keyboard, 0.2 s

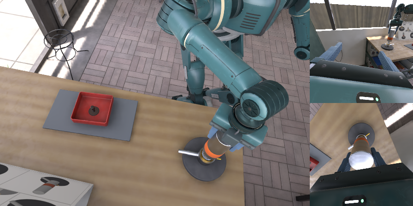R 215 512 187, -1 100 -1, 83 0 -56, 55. L 729 439 471, -43 7 -90, -88 22 43, 110. Base. Camera 1504, 5 86 50, 100 -6 0

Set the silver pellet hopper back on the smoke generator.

R> f8 x10
